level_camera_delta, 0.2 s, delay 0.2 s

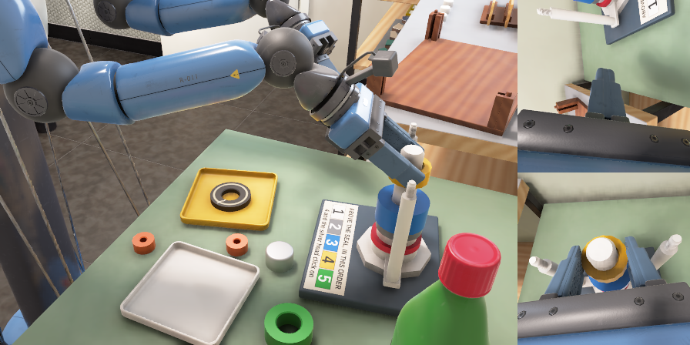R 202 389 563, 77 60 -19, -24 0 -97, 53. L 137 398 794, 54 56 -62, -37 83 42, 0. Base. Camera 1418, -1 58 81, 100 1 0

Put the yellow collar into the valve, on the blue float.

R500538500500500500490 L500500500 B500500500
